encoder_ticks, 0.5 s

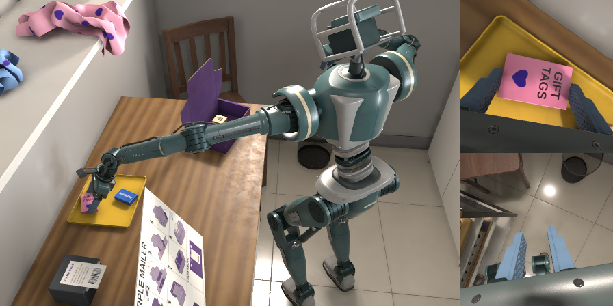R joints 73 57 -57 132 76 -103 68, 398 -216 1002, 34 0 -94, -1 -100 0, 28. L joints 82 79 -122 32 105 -39 35, 305 878 844, 13 53 -84, 97 -23 1, 84. Torso joints 364. Base. Camera -844 921 2009, 65 -34 -68, -48 -87 -2
2877,2698,1396,3553,2909,877,2824,28,2977,2951,661,2416,3243,1605,2450,84,364,0,0,2048

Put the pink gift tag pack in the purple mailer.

2877,2698,1396,3553,2910,877,2824,28,3230,3150,768,2762,2841,1390,2580,83,363,0,0,2048
